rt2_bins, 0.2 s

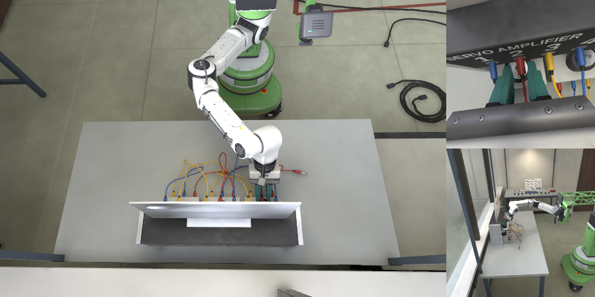R 1026 9 230, 57 -1 -82, -1 -100 0, 24. Base. Camera 1250 -87 1181, -39 -4 -92, 0 100 -4

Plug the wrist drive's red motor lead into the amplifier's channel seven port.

0 109 138 141 128 128 152 189 128 128 128
